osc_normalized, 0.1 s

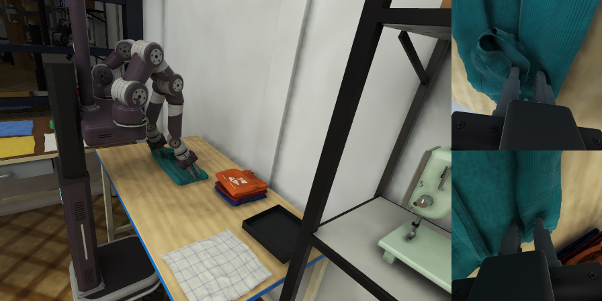R 388 -151 25, 50 -15 -85, 87 9 49, 22. L 312 114 33, 40 15 -91, -92 10 -38, 22. Base. Camera -218 -1180 711, 55 73 -41, 82 -56 11

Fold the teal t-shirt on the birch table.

[-0.003, 0.001, 0.007, 0.000, 0.000, 0.000, 0.42, -0.004, -0.003, 0.008, 0.000, 0.000, 0.000, 0.44, 0.000, 0.000, 0.000]
